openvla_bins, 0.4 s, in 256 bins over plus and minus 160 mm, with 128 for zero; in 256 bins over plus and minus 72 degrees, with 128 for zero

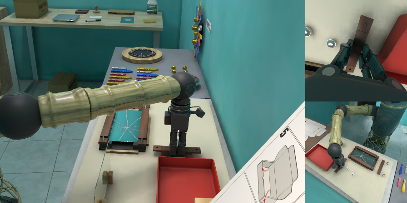R 85 155 1129, -3 89 45, -4 45 -89, 27. Base. Camera 694, 3 -89 -45

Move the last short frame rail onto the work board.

128 134 131 128 128 128 99 128 128 128
